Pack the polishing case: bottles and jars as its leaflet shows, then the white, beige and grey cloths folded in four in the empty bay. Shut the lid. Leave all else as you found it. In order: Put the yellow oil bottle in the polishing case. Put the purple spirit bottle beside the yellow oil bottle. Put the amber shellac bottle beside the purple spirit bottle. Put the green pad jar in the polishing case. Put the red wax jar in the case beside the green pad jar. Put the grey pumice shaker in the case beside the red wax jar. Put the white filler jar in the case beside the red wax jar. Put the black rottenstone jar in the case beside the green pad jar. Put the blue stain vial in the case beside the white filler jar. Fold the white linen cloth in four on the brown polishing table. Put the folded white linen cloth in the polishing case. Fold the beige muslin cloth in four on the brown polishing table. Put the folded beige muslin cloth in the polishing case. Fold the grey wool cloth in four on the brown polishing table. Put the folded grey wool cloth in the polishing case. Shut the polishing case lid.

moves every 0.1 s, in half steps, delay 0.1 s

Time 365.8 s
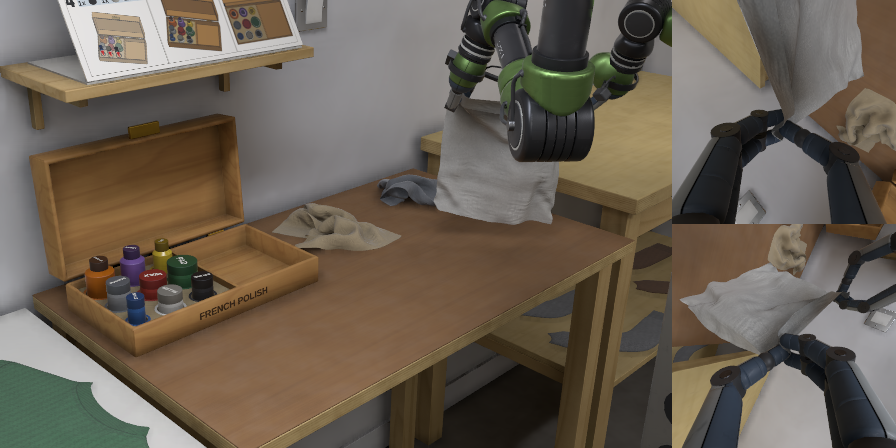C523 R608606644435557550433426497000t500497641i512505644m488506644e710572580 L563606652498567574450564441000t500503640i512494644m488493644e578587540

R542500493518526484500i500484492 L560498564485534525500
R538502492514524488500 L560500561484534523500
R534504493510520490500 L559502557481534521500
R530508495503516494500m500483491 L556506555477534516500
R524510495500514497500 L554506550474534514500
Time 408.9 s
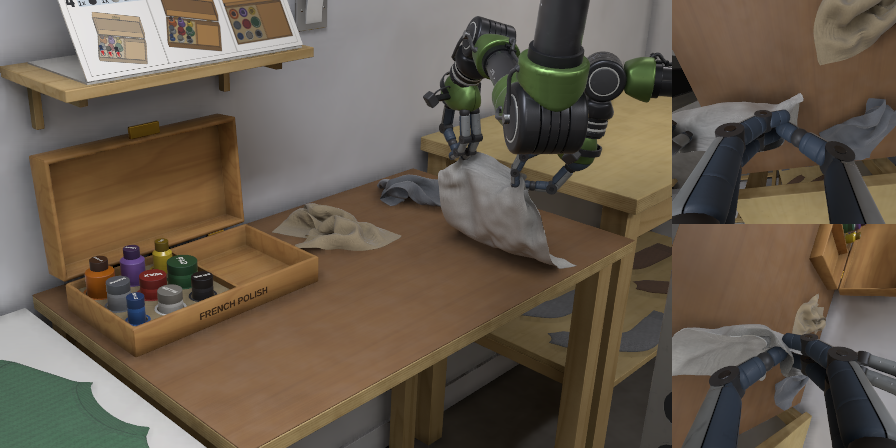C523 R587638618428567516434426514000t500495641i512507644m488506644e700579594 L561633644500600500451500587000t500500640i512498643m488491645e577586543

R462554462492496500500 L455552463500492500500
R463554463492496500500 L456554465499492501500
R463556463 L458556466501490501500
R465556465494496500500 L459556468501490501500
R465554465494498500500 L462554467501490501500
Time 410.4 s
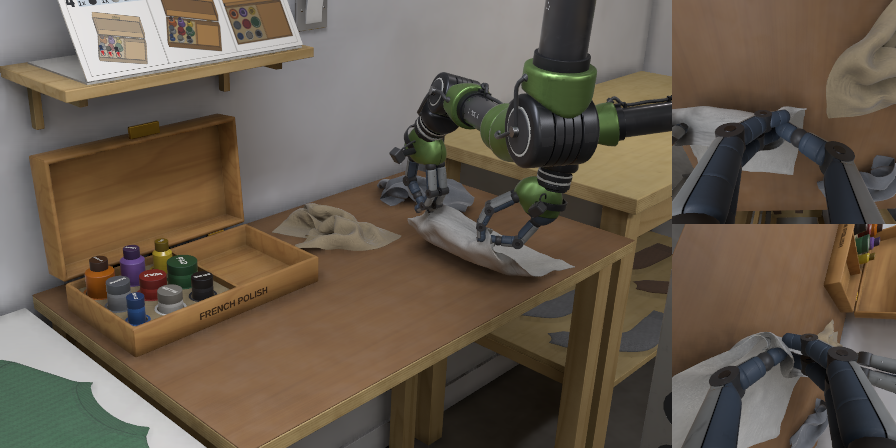C523 R572659605426567508435426517000t500496641i512507644m488506644e685585600 L546653631501600500441501581000t500500640i512498643m488490646e577587534

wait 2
R510500501500500497500 L513500509501502501500
R517500508500500494500 L526502519501506501500
R527500515501500493500 L544502529501510501500
R535500519503502491500 L552504535500512500500
R539502520503502491500 L558504537500512500500
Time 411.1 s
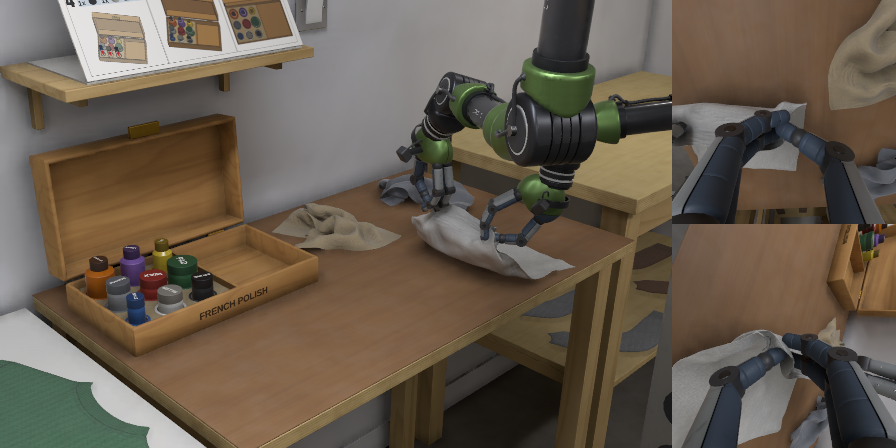C523 R575658607428569508433427517000t500496641i512507644m488506644e686584600 L550654634500600500444500583000t500500640i512498643m488490646e577587535

R539504523501502490500 L559508539500512500500
R541510524501500490500 L559514539500512500500
R541514524501500490500 L558520537501514501500
R542518522501500487500 L557524536503514500500
R542522522501502487500 L556528533501514499500
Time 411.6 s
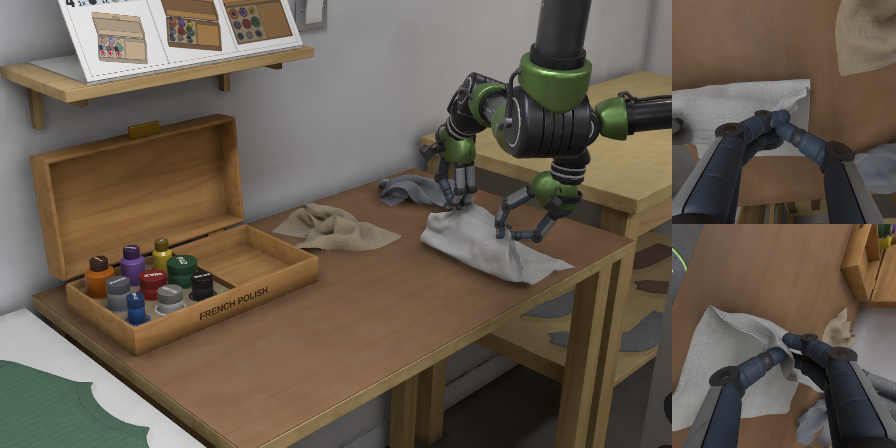C523 R583660612432573509429432517000t500496641i512507644m488506644e690583597 L562656642500600499452500588000t500500640i512498643m488490646e577587541

R540524521501502487500 L555530532501514499500
R540526521501502487500 L554532531500512500500
R540528521501500487500 L551534531500512500500
R542528520502498489500 L549538529500512500500
R540530521501498490500 L548538528501512499500
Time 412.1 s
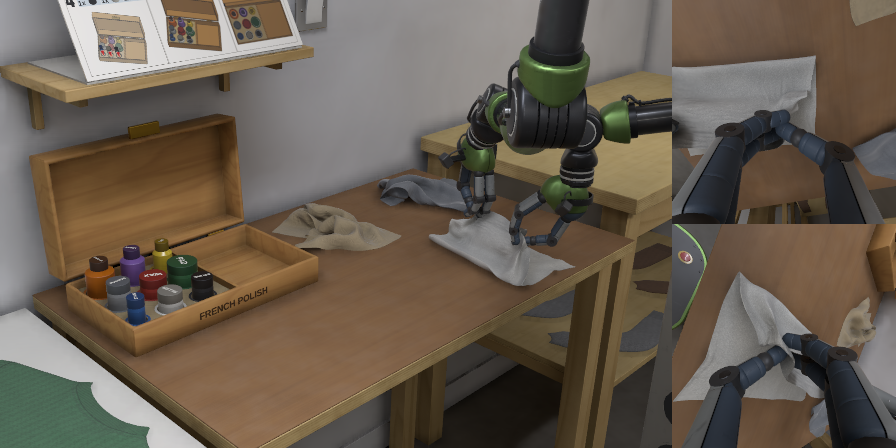C523 R591665617439579510423439517000t500496641i512507644m488506644e691583595 L573663649500600499461500592000t500500640i512498643m488490646e579585549

R539530520501496490500 L545538525501512499500
R533528517501496490500 L538534521501512499500
R529522513 L530528517
R519514506501498496500 L519518509501506501500
hold
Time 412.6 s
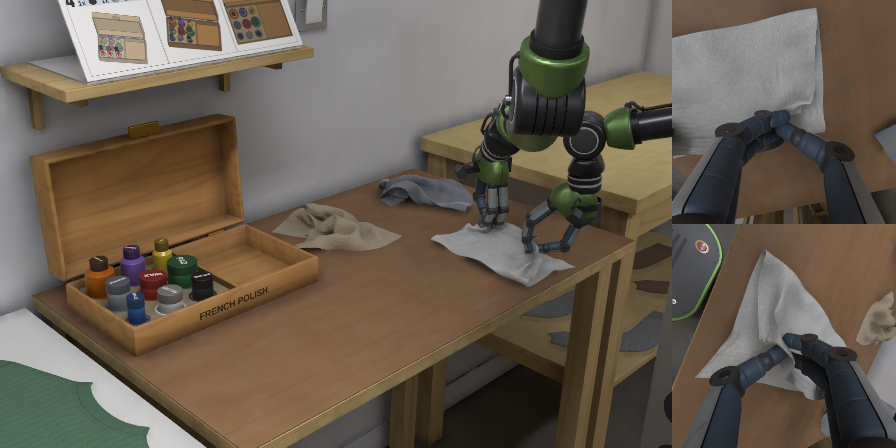C523 R598671622444582509419443515000t500496641i512507644m488506644e690583592 L581671654500600500468501595000t500500640i512498643m488490646e580583557

R504502498501500499500
L501498499
R500498497
hold
hold
R501504499 L500508500
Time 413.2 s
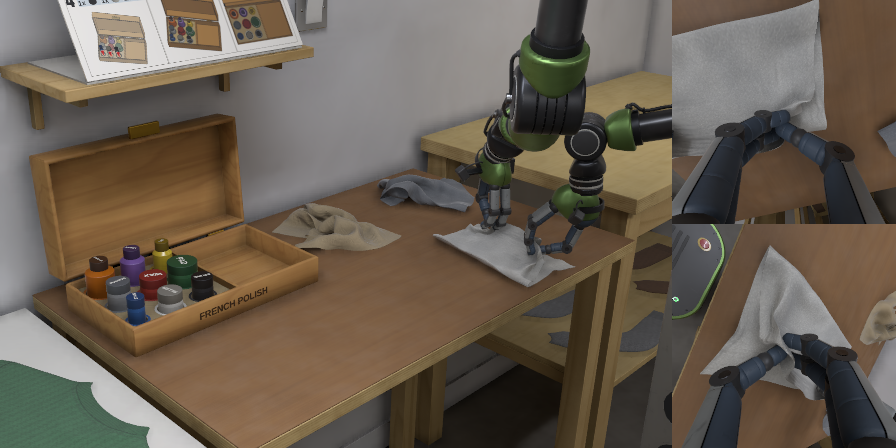C523 R599672622445583510418444514000t500496641i512507644m488506644e690583591 L582671654500600500469500595000t500500640i512498643m488490646e581583558

R506510500 L501516501
R507514501 L504520501
R507512501m500483491 L503518503t500484490
R507506498t500514493i500487495m500488495 Lt500490495i500509496m500516493
R507502495t500500501i500499499m500499499 L497506503t500504502i500497501m500505498
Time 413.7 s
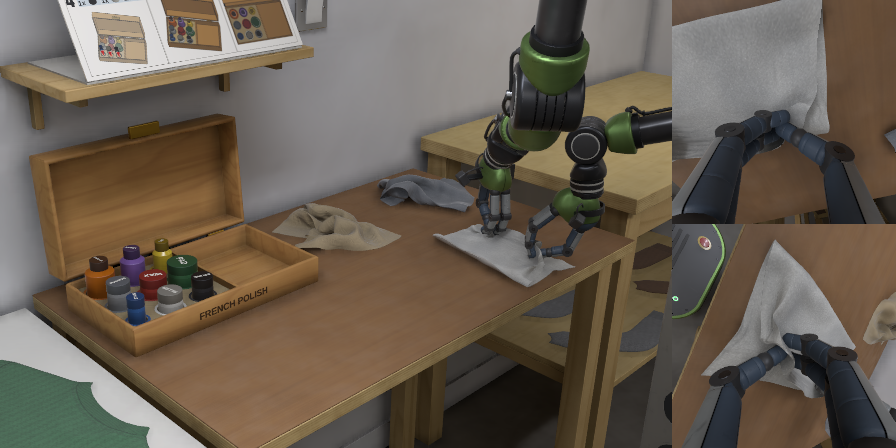C523 R600674623445583510418444514000t500496641i512507644m488506644e690583591 L583675655500600500469500595000t500500640i512498643m488490646e581582560

R507498495t500491504i500506502m500507502 L496500504t500514505i500489503m500497501
R507496495t500488504i500509502m500509502 L497498506t500515505m500496500
R507494495t500485503i500511502m500510501 L497498506t500517504i500488502m500493500
R507494495t500493501i500506501m500506501 L497500503t500508502i500491502
Rt500495500i500505500m500505500 L497500503t500506500i500488501m500493500
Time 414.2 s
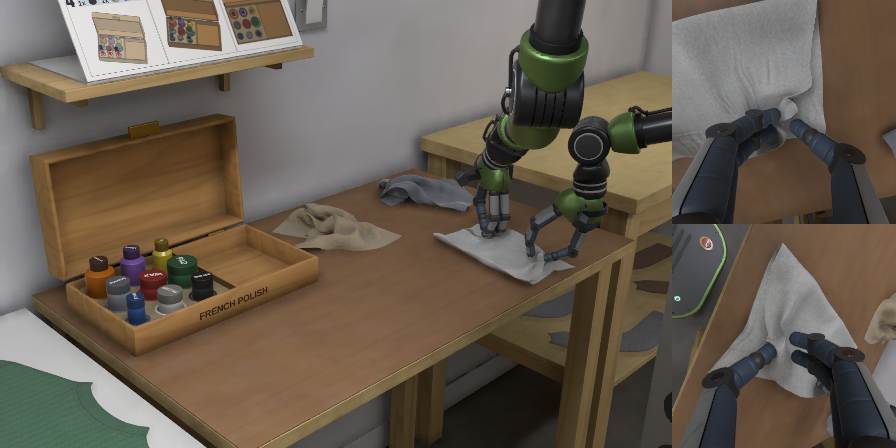C523 R601673622445583510418444514017t500482646i512516646m488516647e691582590 L582675656500600500469500595014t500517645i512487646m488484646e581582562

R506496497t500497500i500504500m500504500 L497498503t500503500i500489501
R506494497t500495500i500505500m500505500 L497498503t500505500i500488500m500495500
R507494495t500497500 L497498503t500504500i500490500
R507494495t500495500i500505500m500505500 L497498503t500506500i500490499m500496500
R507496495t500497500 L497498503t500505500i500494500m500496500
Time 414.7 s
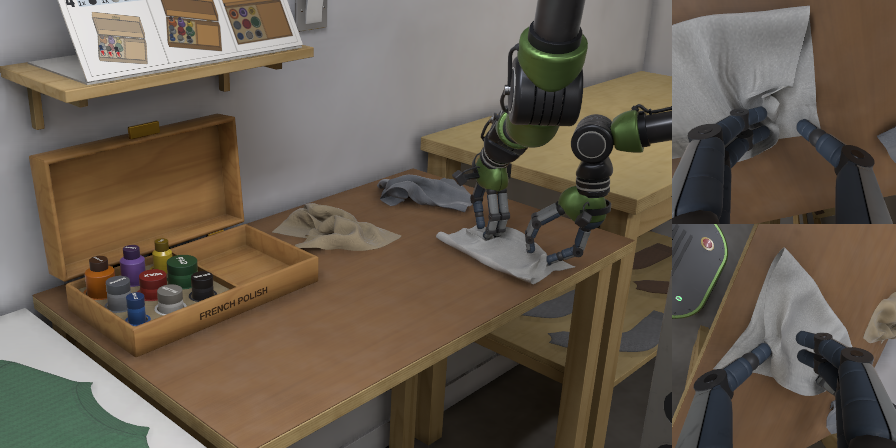C523 R603672622445583510418444514028t500477646i512522647m488522647e692582590 L582675658500600500469500595032t500523646i512472647m488477647e581581563

R507496495t500494500i500506500m500506500 L497498503t500505500i500499500m500495500
R507496495t500497500i500503500m500503500 L499498504t500505500m500495500
R507496495t500495500i500506500m500505500 L497498506t500505500i500501500m500495500
R506496497 L497498506t500503500
R506494497 L496498504
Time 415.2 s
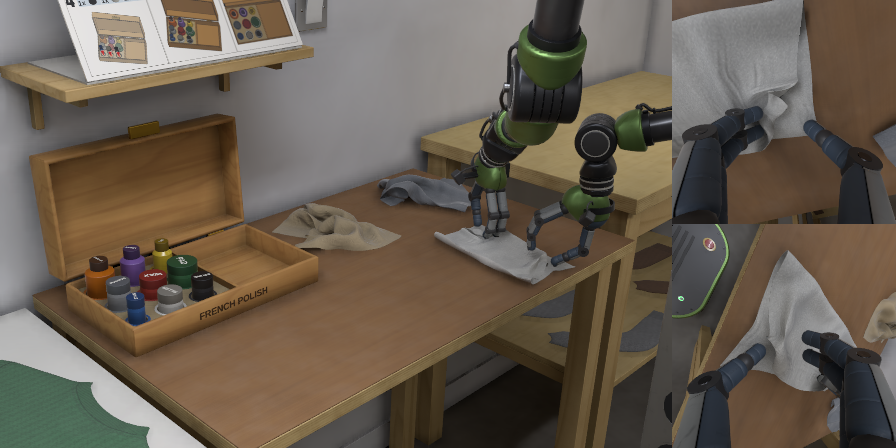C523 R604672621445583510418444514042t500470646i512529647m488529647e694581589 L581675659500600500469500595045t500531646i512469646m488470647e581581565

R506490497 L497496503
R508474497 L496476502
R510454498500498500500t500498500i500502500m500502500 L494454500t500502500i500498500m500498500
R516442506504490498500 L485440489500496500500
R519440518507480495500t500496500i500503500m500503500 L477436478500490500500t500504500i500497500m500497500
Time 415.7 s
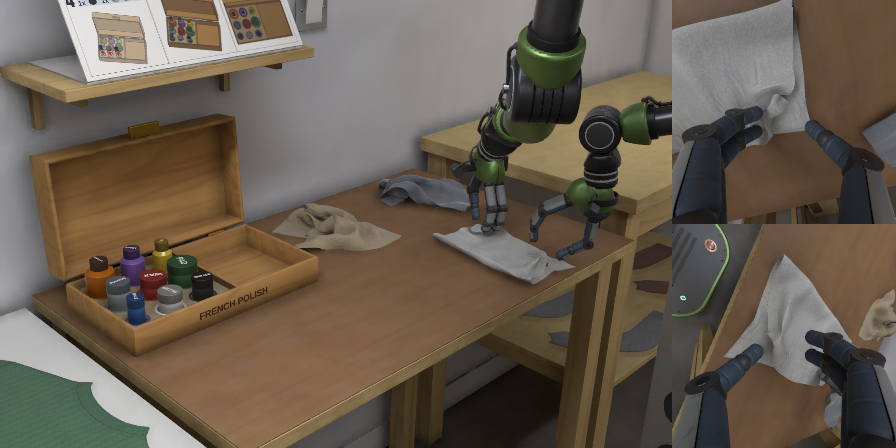C523 R606667621445583509418444514047t500468646i512532647m488531647e696580588 L580671660500600500469500595047t500533646i512468646m488468647e581581564

R521446528511470494500m500503500 L468440464499486499500t500503500
R523452535512464492500t500497500i500503500m500504500 L462442459500484500500t500504500i500496500m500496500
R523456537515462492500t500497500i500503500 L460446455500484500500
R524458539515462492500t500497500i500504500m500504500 L461450453500484500500t500503500i500496500m500496500
R523462535515464492500t500497500 L466454457500484500500
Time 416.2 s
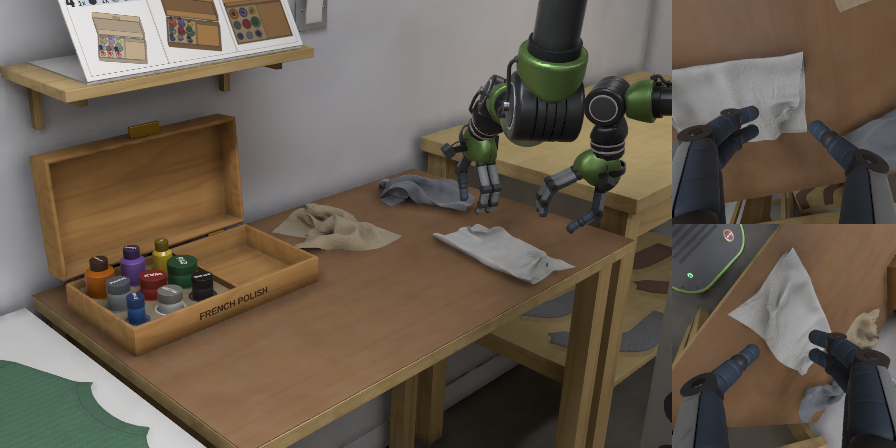C523 R610656628447585503415447490055t500463646i512535647m488535647e697579582 L573658653500600500460500591056t500537646i512464646m488464647e579584553

R521466530512468492500 L472460463500486500500
R515478519 L479472475
hold
hold
hold
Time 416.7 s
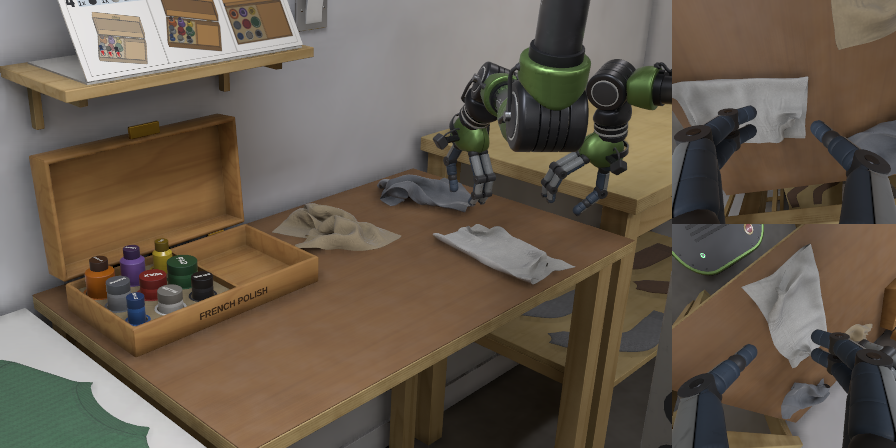C523 R613651633450587500417452473060t500461646i512538647m488538647e695579578 L568652647500600500453500588059t500539646i512462646m488462647e578586546

hold
hold
hold
R498498496
hold
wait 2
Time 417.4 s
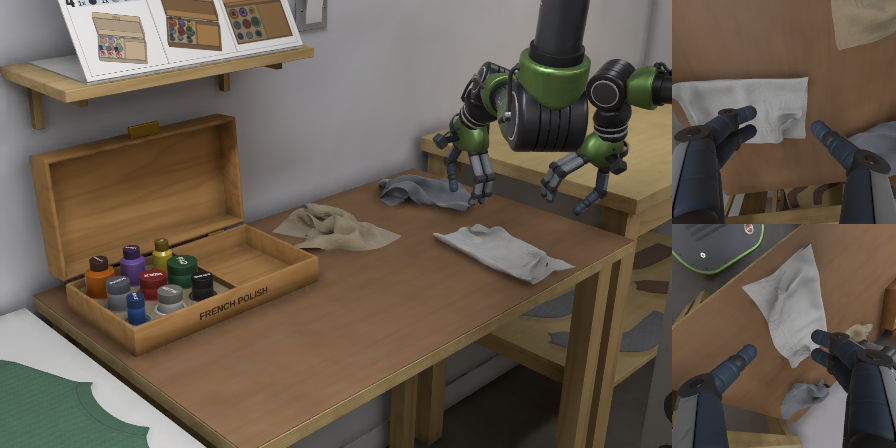C523 R613651633450587500417452473060t500461646i512538647m488538647e695579578 L568652647500600500453500588059t500539646i512462646m488462647e578586546

R499500501506484497500t500499500i500501500m500501500 L501500493500498500500t500501500i500499500m500499500
R497502506510470493500i500502500m500502500 L502500486t500502500i500498500
R496502510512458490500t500499500 L502500480500496500500
R496502510514456491500t500498500m500502500 L501500479500496500500t500502500m500498500
R496502510514456491500 L501500479500496500500
R496502510515456490500i500501500 L501500479500496500500i500499500m500498500
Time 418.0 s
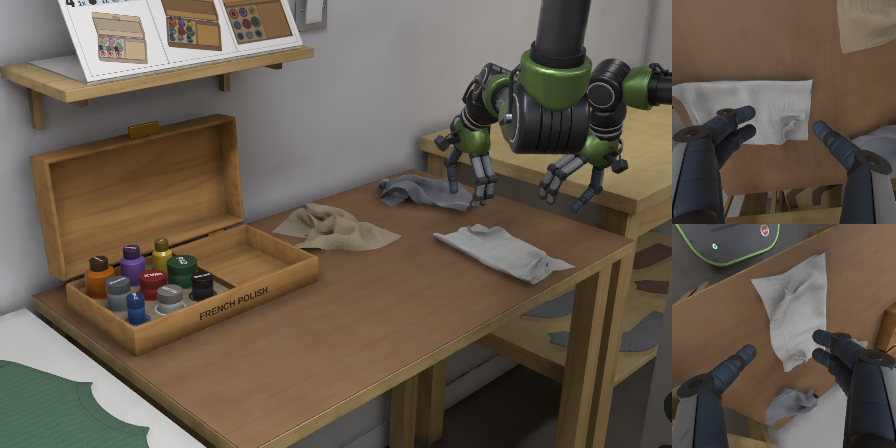C523 R613652634454589496422458454062t500460646i512539647m488539647e694579580 L568652645500600500451500587062t500540646i512461646m488461646e578586544

R498502511515456490500m500501500 L502502477500496500500t500501500
R495502512515456490500t500499500i500502500m500502500 L502502477500496500500t500501500i500498500
R496502510515456490500 L502500480500496500500t500501500m500499500
R496502510515456490500t500498500i500502500 L502502480500496500500t500502500i500498500m500498500
R496502510514456491500 L502502480500496500500
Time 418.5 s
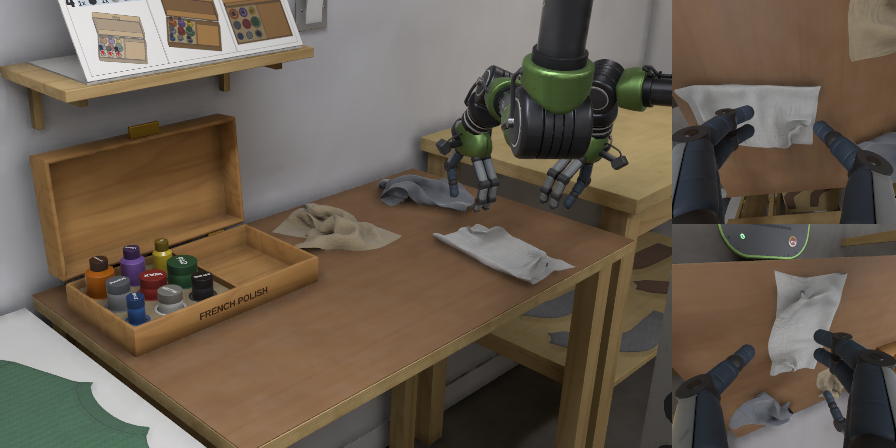C523 R612652637463593492439469427065t500458646i512541647m488541647e693580582 L568653641500600500449500586065t500542646i512459646m488460646e578587540

R495504509514456491500t500498500i500502500m500501500 L503504479500496500500
R493504510515456490500 L505504480500496500500t500501500i500499500m500499500
R492504509515456490500t500498500i500502500m500502500 L505504480500496500500t500502500i500498500m500498500
R490508507514456491500 L506506479500496500500
R488510508512454492500t500498500i500502500m500503500 L508510477501496499500t500502500i500497500m500498500
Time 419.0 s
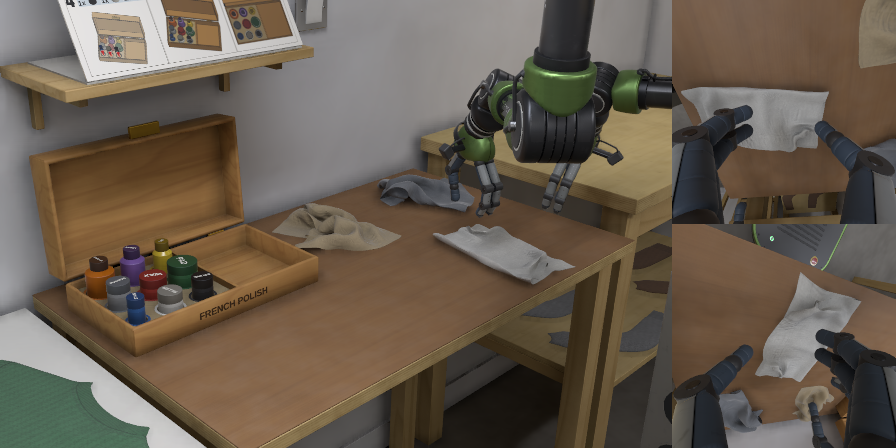C523 R611653639473596491464481409069t500456646i512543647m488542647e692581584 L569654637500600500446500584069t500544646i512458646m488458646e578587537

R482514505511454494500m500502500 L510512477503496497500i500498500
R477516504510454495500t500498500i500502500m500503500 L513516477501496496500t500502500i500498500m500498500
R476520499508454497500i500502500m500502500 L515518478501498496500m500498500
R476522497508454497500t500498500i500503500m500502500 L518520481503498494500t500503500i500498500m500497500
R476522497507454495500i500502500 L518520481503498494500t500502500i500498500
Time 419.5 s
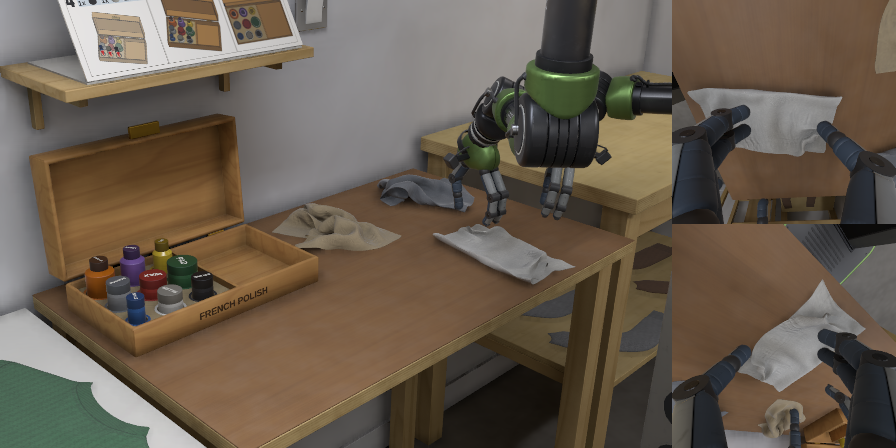C523 R607657640481598491495490401074t500454646i512545647m488545647e690582586 L571657633502600501444501583074t500546646i512455646m488455646e578587532

R474520495507454495500t500497500i500503500m500502500 L518522481503496494500t500503500i500497500m500497500
R474520495507452498500i500502500m500502500 L518522481503496494500
R474520495507452498500t500497500i500502500m500503500 L516522482t500502500i500497500m500498500
R476522494508454497500 L519522482503496494500
R474520495508454497500t500498500i500502500m500503500 L519520482t500502500i500497500m500498500
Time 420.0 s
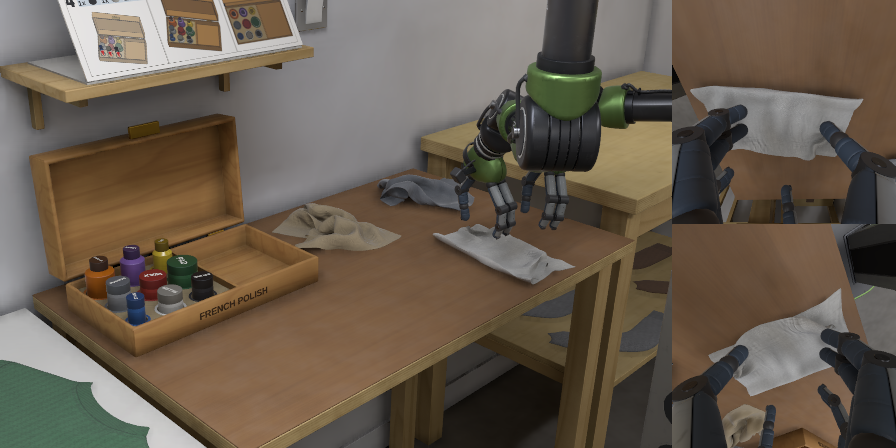C523 R602661640487599490529494405080t500451646i512548647m488548647e687583588 L575661629506600503442501582080t500549646i512452646m488452647e578587529

R474520495508454497500i500502500 L519520482503496494500i500498500m500498500
R476520497507456498500 L516520482
R484514496504468498500 L512514487501498496500
L507508493
hold
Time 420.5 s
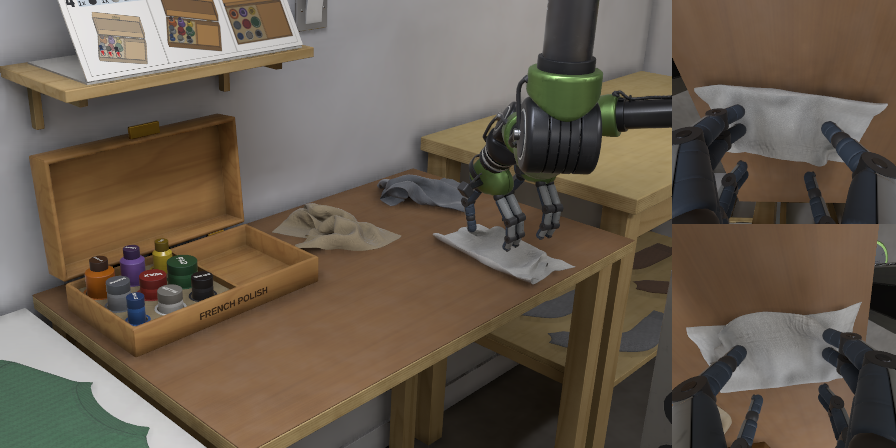C523 R597666639492599492558498418084t500449646i512550647m488550647e684584590 L579666626509600504441502580084t500551646i512450646m488450647e578587526

hold
hold
R505500491501494501500t500503500i500497500m500497500 L494498492
R509502481503488500500t500505500i500495500m500496500 L488496486
R513504474503482500500t500502500i500497500m500498500 L482494481
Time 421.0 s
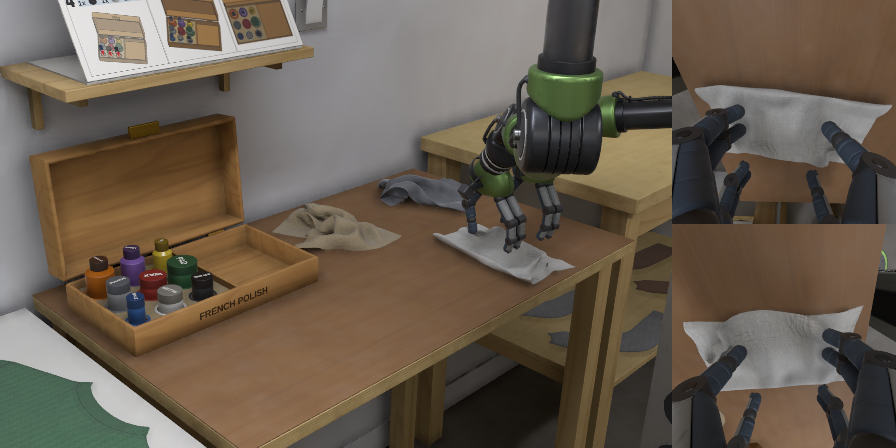C523 R597666639493599492561498421082t500450646i512549647m488549647e684584590 L578666625510599504441503580084t500551646i512450646m488450647e578587526

R515504473503480500500t500504500i500495500m500496500 L479494478
R516504474503480500500t500504500i500495500m500496500 L478492480
R516504474503480500500t500508500i500495500m500492500 L478494480
R516502474503480500500t500504500i500495500m500495500 L477494478
R515504473503480500500t500504500i500495500m500492500 L478494477
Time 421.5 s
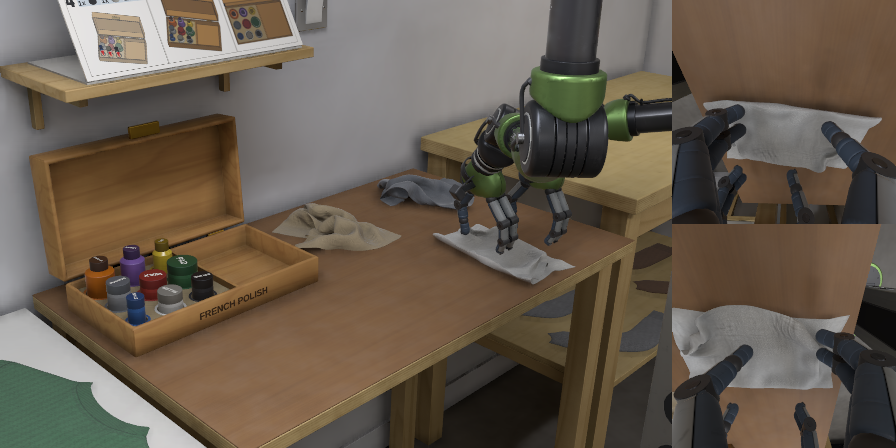C523 R600667634494600493572500430067t500458646i512542647m488542647e688583588 L574665621510599504441503580084t500551646i512450646m488450647e578587522

R515504473504482501500t500505500i500495500m500495500 L477494478
R515504473504482501500t500509500i500492500m500492500 L479494478
R516504474503482500500t500505500i500495500m500495500 L481494479
R515508475503480500500t500505500i500495500m500495500 L482494484
R511520480t500505500i500495500m500495500 L488496489
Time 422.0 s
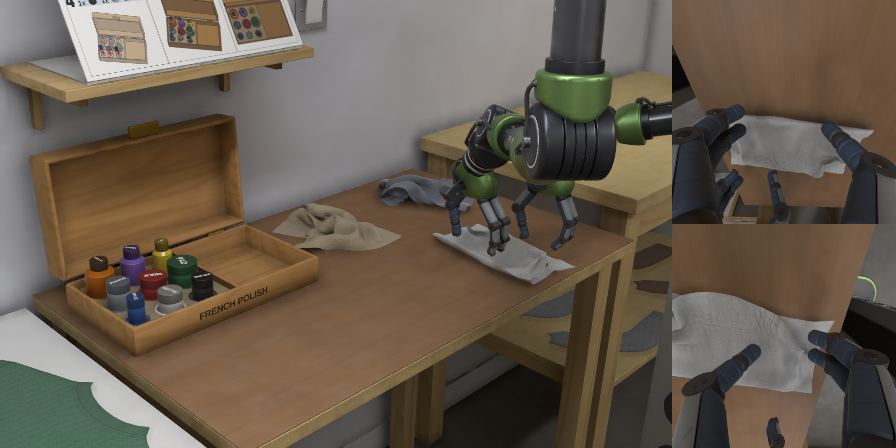C523 R603668628495600495581501441051t500465646i512534647m488534647e693581588 L569664617510599504441502580084t500551646i512450646m488450647e579586517

R509532484501490501500t500508498i500494499m500494499
R505534488t500502500i500497500m500497500 L498500496
R504530493m500499500
R500518497
R501510499
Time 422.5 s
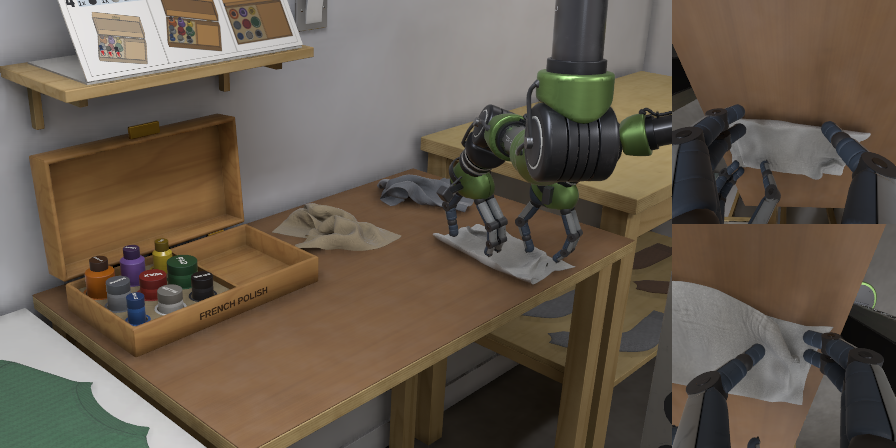C523 R605674626494600496584502446042t500470646i512529647m488529647e694581588 L568663616510599504440502580084t500551646i512450646m488450647e579586516

hold
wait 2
Rt500503499i500498500m500498500
Rt500508498i500495499m500494499
Rt500504499i500498499m500498499
Rt500508499i500494499m500494499
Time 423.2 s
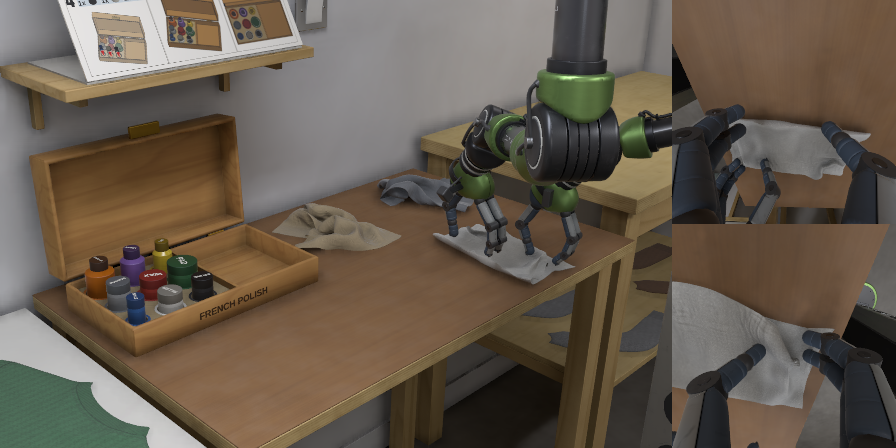C523 R605675626494600496584502445038t500472645i512527646m488527647e694581588 L568663616510599504440502580084t500551646i512450646m488450647e579586516

Rt500501500i500499500m500499500
Rt500508498i500493499m500493499
Rt500499501i500499501m500499501
Rt500503500i500498500m500498500
Rt500509497i500493498m500493498
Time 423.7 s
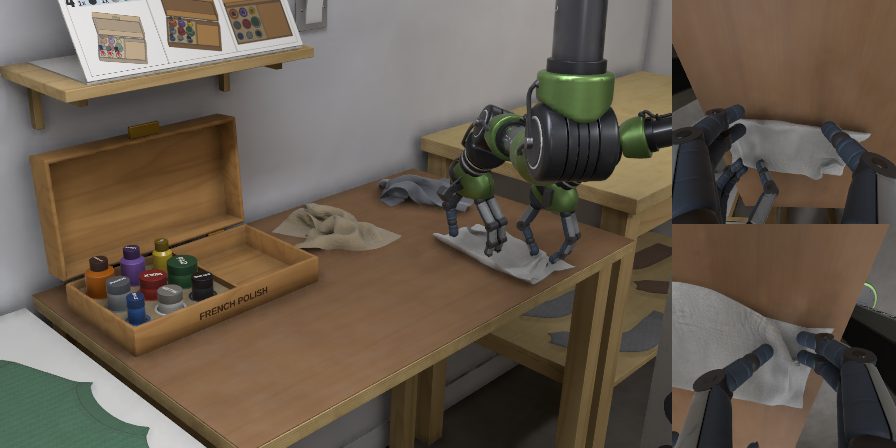C523 R605675626494600496584502445024t500480644i512522646m488521646e694581588 L568663616510599504440502580084t500551646i512450646m488450647e579586516

Rt500498501i500500501m500501501
Rt500498501i500501501m500501501
Rt500501500i500499500m500498500
Rt500499501i500500501m500500501
Rt500507498i500494498m500494498
Rt500500501i500498500m500499500
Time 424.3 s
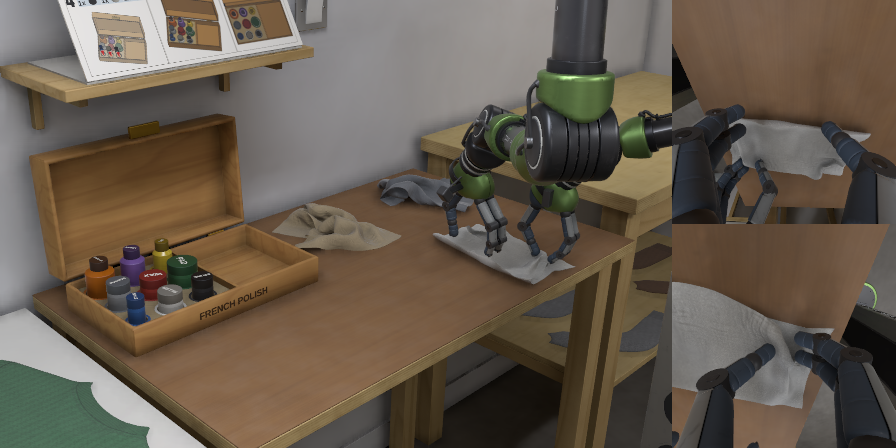C523 R605675626494600496584502445020t500482644i512519646m488519646e694581588 L568663616510599504440502580084t500551646i512450646m488450647e579586516

Rt500505499i500496499m500495499
Rt500509497i500492498m500492498
hold
Rt500513494i500489496m500489496
Rt500508497i500493498m500492498
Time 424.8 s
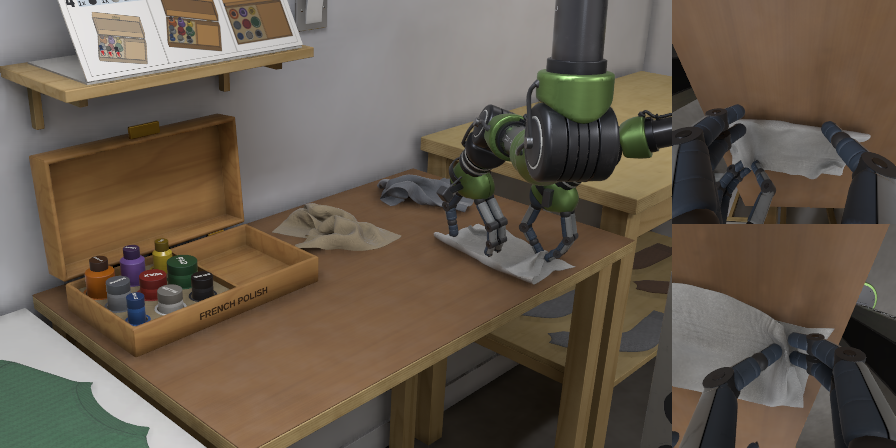C523 R605675626494600496584502445003t500491642i512511644m488511644e694581588 L568663616510599504440502580084t500551646i512450646m488450647e579586516

Rt500510496i500491497m500491497
Rt500508497i500493498
Rt500514492i500488495m500486494
Rt500515492
Rt500517490i500486493m500484492
Rt500518490i500485493m500483492
hold
hold
Rt500518489m500482491
Ri500485492
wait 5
R501500501
hold
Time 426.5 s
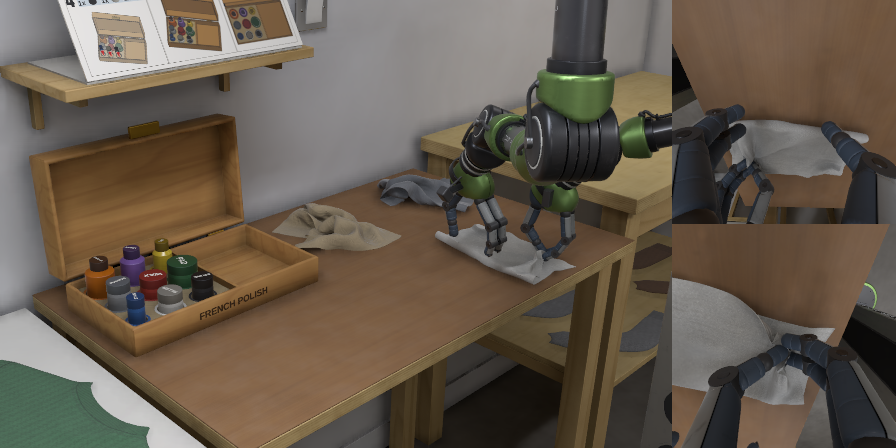C523 R605675626494600496584502445000t500496641i512506643m488507644e694581588 L568663616510599504440502580084t500551646i512450646m488450647e579586516

hold
hold
R497488497494500492500
R494476497490500485500
R491466497484502479500
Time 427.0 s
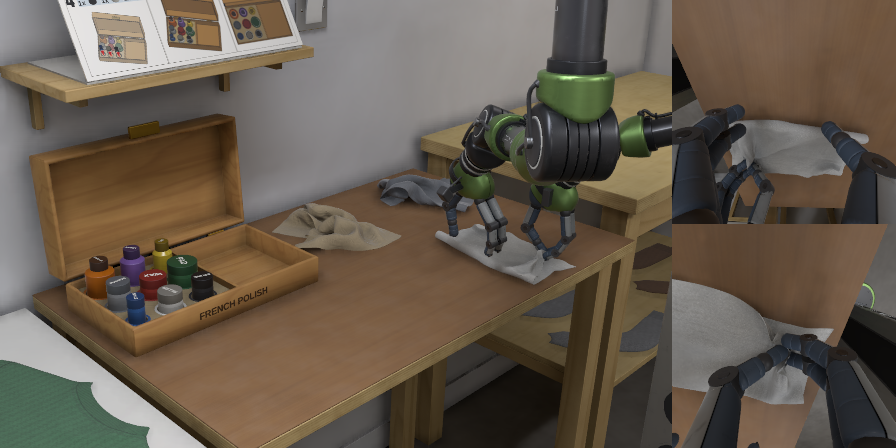C523 R605674626496600494584500445000t500496641i512506643m488507644e693581588 L568663616510599504440502580084t500551646i512450646m488450647e579586516

R491464497482502475500
R494472497481502474500
R496480499482502472500
R499490499481502471500
R499494499481500471500
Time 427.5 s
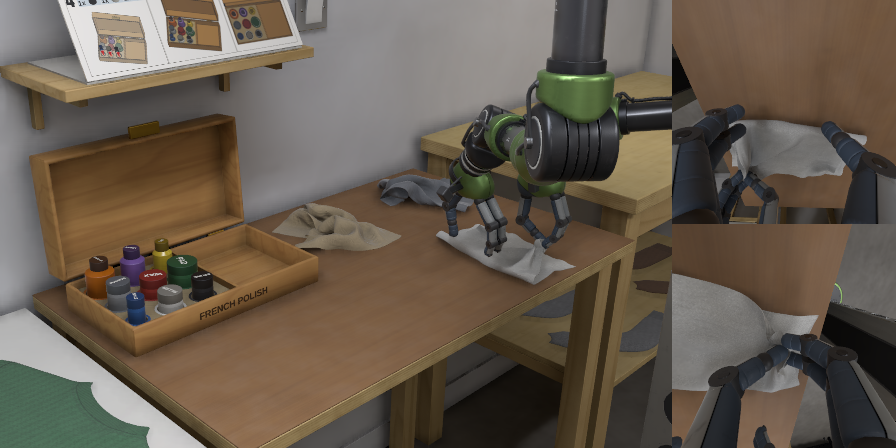C523 R604668625514597481581478446000t500496641i512506643m488507644e686584591 L568663616510599504440502580084t500551646i512450646m488450647e579586516

R499496499481500471500
R499496499481500471500
R499496499481502471500
R500496500481502471500
R501498499481502471500
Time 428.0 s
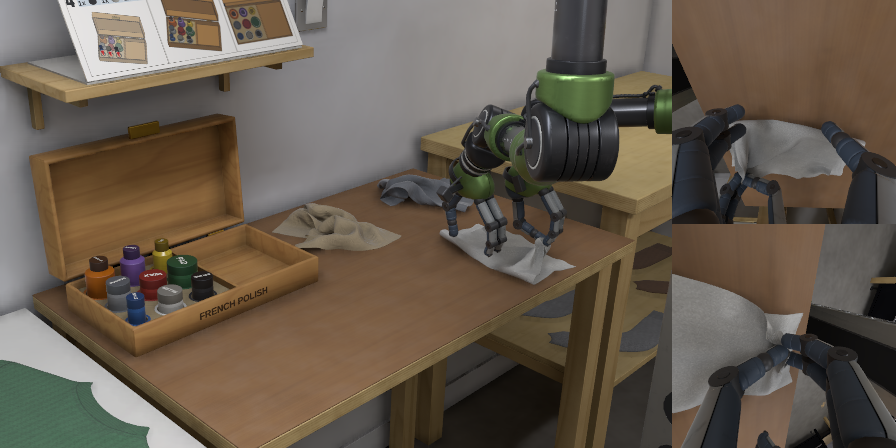C523 R604667625533589468573454450000t500496641i512506643m488507644e674586596 L568663616510599504440502580084t500551646i512450646m488450647e579586516

R501498499481500474500
R500498497485500481500
hold
R501498499
hold
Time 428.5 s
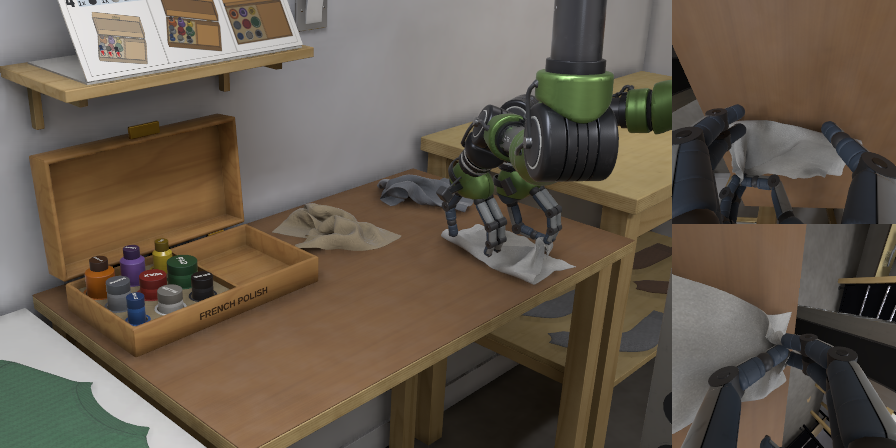C523 R604667625546579459565439456000t500496641i512506643m488507644e663587601 L568663616510599504440503580084t500551646i512450646m488450647e579586516

hold
hold
R507506498501500501500
R514514499504500504500
R520520499507500507500
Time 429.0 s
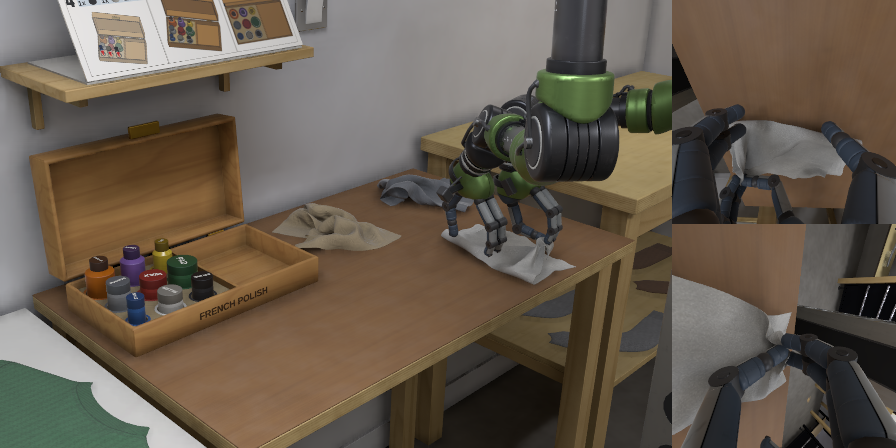C523 R605667625545579459566439455000t500496641i512506643m488507644e663587601 L568663616510599504440503580084t500551646i512450646m488450647e579586516

R521524501510500510500
R520524499515500516500
R514524499519500521500t500516491i500487494m500484493
R510516498516500518500t500512494i500490496m500487495
R506508497t500511495i500491496m500489495
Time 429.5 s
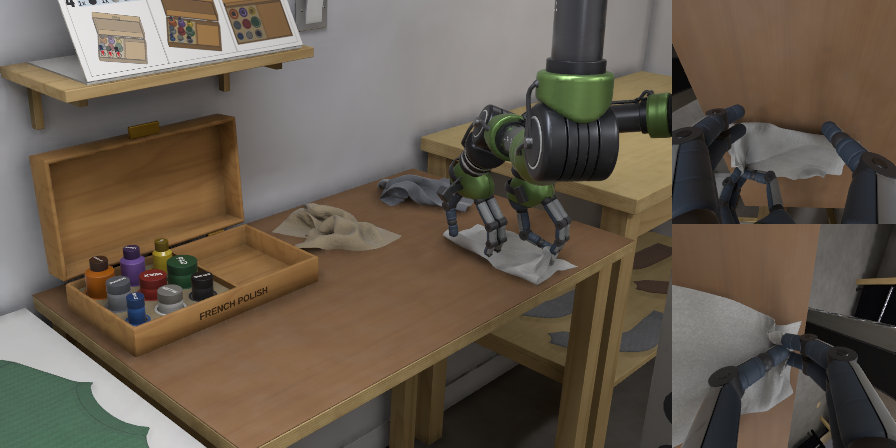C523 R608673625537586466571450450000t500495641i512506644m488507644e670587597 L568663616510599504441502580084t500551646i512450646m488450647e579586516

R506500497t500506497i500495498m500493497
Rt500496502i500504501m500502500
R506498497t500488504i500510503m500509502
R504498496t500487504i500511502
R507496495t500487503i500512502m500511502
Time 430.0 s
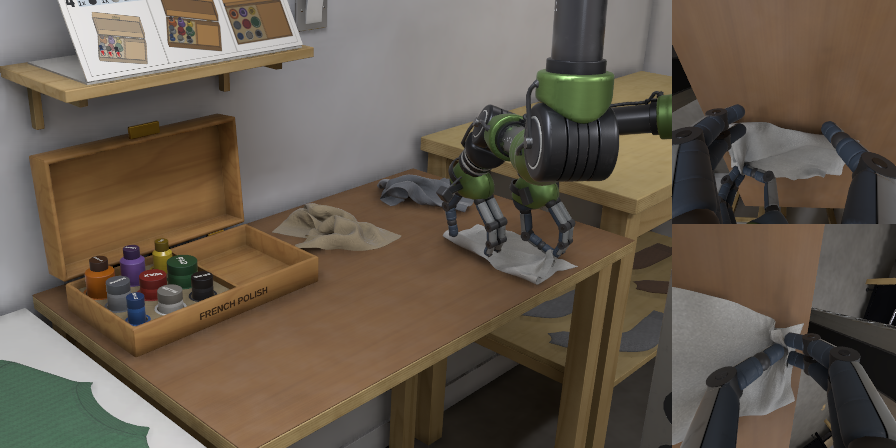C523 R609673625535588469572453449006t500488644i512511646m488512645e674586596 L568663616510599504440503580084t500551646i512450646m488450647e579586516

Rt500494501i500505501m500505501
R506496497t500493500i500507500m500507500
R504498496t500496500i500504500m500504500
R504498496t500494500i500506500m500507500
R507498495
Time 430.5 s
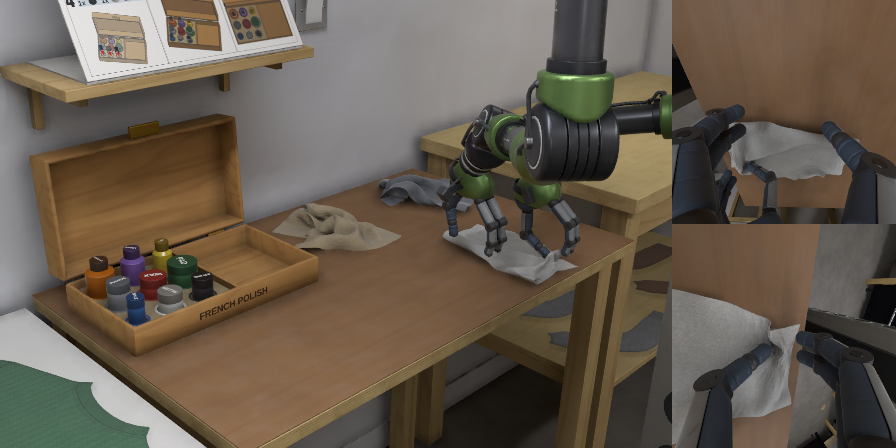C523 R610673624535588469572454449028t500477645i512522647m488522647e675586595 L568663616510599504440502580084t500551646i512450646m488450647e579586516

Ri500503500
R506494497t500497500i500504500m500503500
R503478500503502506500t500496500i500504500m500504500
R500460503507506510500i500504500
R493456510510510512500t500494500i500506500m500506500
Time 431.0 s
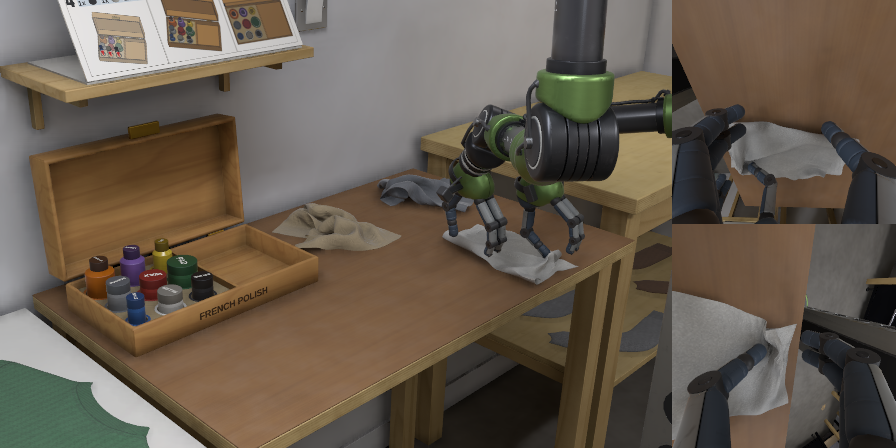C523 R610671624533589469573455448040t500471646i512528647m488528647e676586594 L568663616510599504440503580084t500551646i512450646m488450647e579586516

R487462517513514515500t500497500i500504500m500503500 L503498500
R481476526513516518500t500493500i500507500m500507500 L510500507
R480486530515518519500t500497500i500503500m500504500 L516500515
R479494532515518519500t500493500i500507500m500508500 L523502522
R479498532515518519500t500497500i500503500m500503500 L528502526500502500500
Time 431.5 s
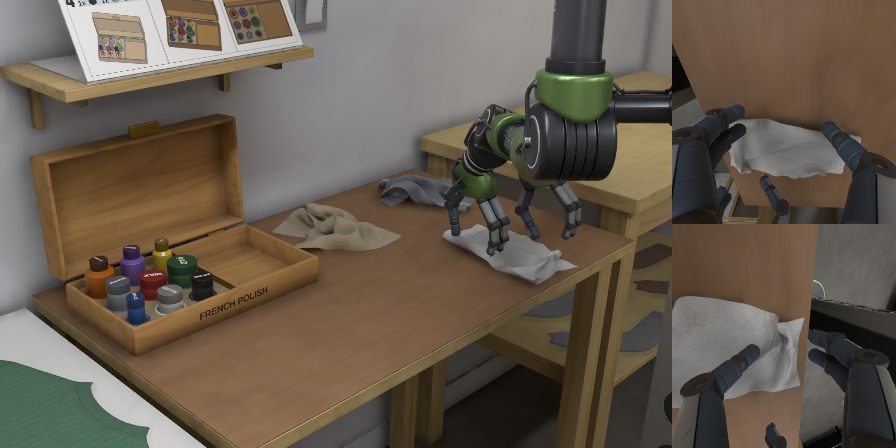C523 R607665629519595475571469437054t500464646i512535647m488535647e681585591 L570664617510599504440503580084t500551646i512450646m488450647e579586517

R479498532515518519500t500492500i500508500m500508500 L532502530
R479498532515518519500t500496500i500504500m500503500 L532502530
R480498530515518519500t500492500i500509500m500508500 L532502530
R478500529516518518500t500496500i500504500m500504500 L531502529
R478500529516518518500t500492500i500508500m500509500 L529502524500502500500
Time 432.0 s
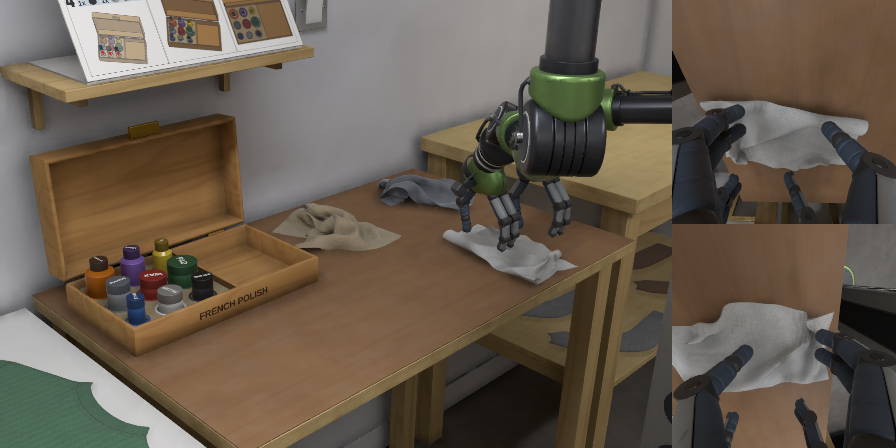C523 R602665636503599484565485425071t500455646i512544647m488543647e683584590 L576664624510599504441503581084t500551646i512450646m488450647e578587523

R480500528515518519500 L525502520
R485498519 L516500512
R492498509506506508500
R497498503503502503500
L501500499
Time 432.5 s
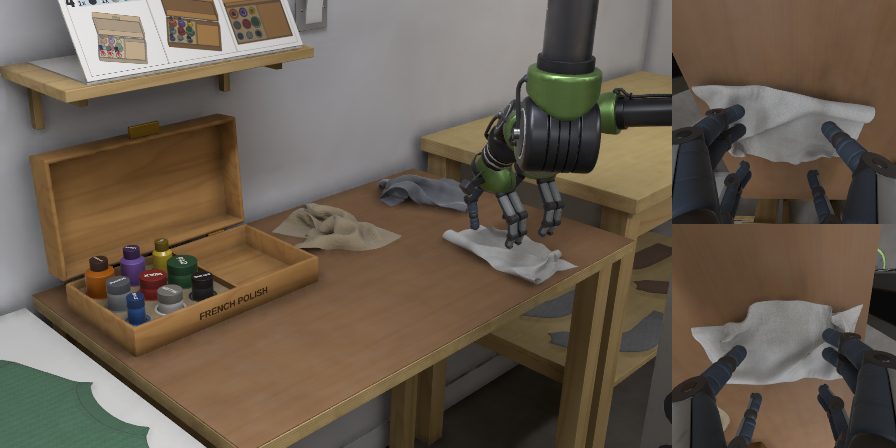C523 R598665641493599492559498419084t500449646i512550647m488550647e684584589 L580665627510599504442503581084t500551646i512450646m488450647e578587528

R501500499
hold
R501510493t500502500i500499500m500499500 L503508494t500498500i500502500m500502500
R502526483t500511500i500492500m500492500 L502524486t500491500i500508500m500507500
R502542477t500501500i500499500m500499500 L502540480t500497500i500503500m500503500
R501548482t500510500i500492500m500492500 L504548481t500489499i500509500m500509500
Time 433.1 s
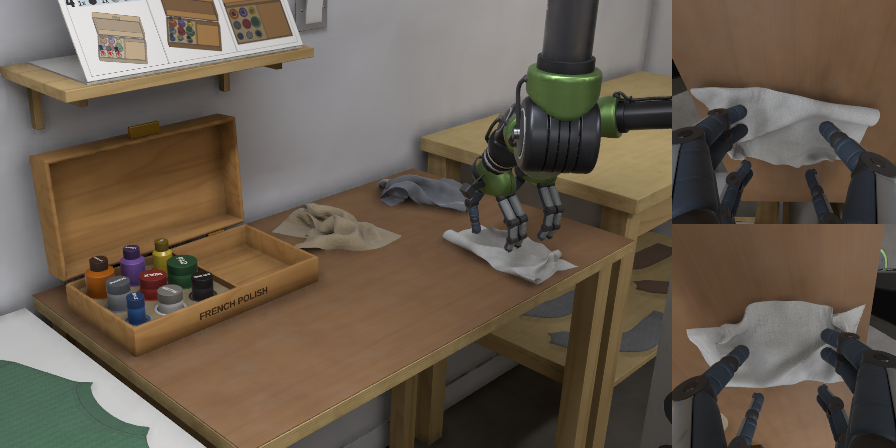C523 R598667639493599492558498419075t500454646i512546647m488547647e684584589 L580667626510599504442503581076t500546646i512454646m488454647e578587527

R501546487t500497500i500501500m500501500 L502546489t500502500i500499500m500499500
R500538494 L503538494
R501528496 L501526499
L500516497
L500506497
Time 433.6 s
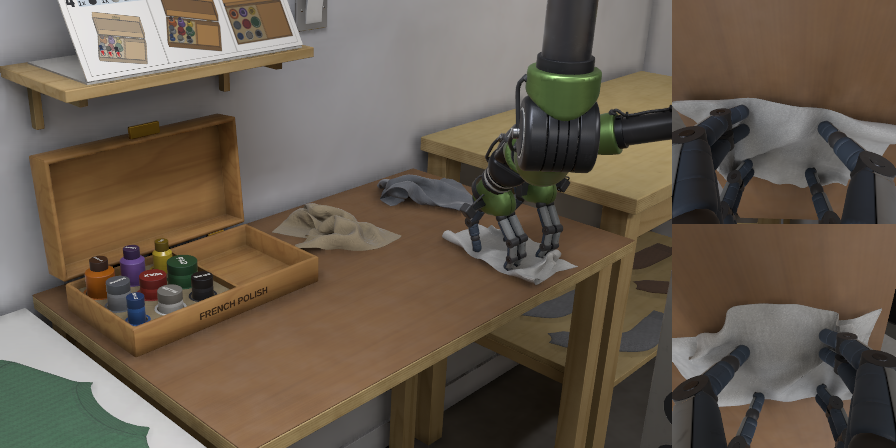C523 R598676638493599492558498419077t500452646i512546647m488547647e683585591 L580675625510599504442503581076t500547646i512454646m488454647e578587528

Lt500501500
hold
Rt500502500i500498500m500497500 Li500501500
Rt500508500i500494500m500494500 Lt500493500i500505500m500505500
Rt500517498i500487499m500487499 Lt500487499i500510500m500510500
Rt500523496i500482498m500483498 Lt500482498i500514499m500514499
